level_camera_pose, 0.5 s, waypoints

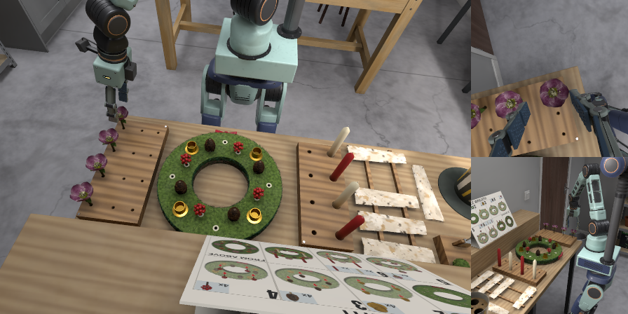R -299 606 565, -20 98 1, 10 1 99, 72. Base. Camera 716, 6 83 55, 100 -7 0
R425652391480598501510501599072 B500500500

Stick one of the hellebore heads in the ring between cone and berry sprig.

R423653394479598502510500599072
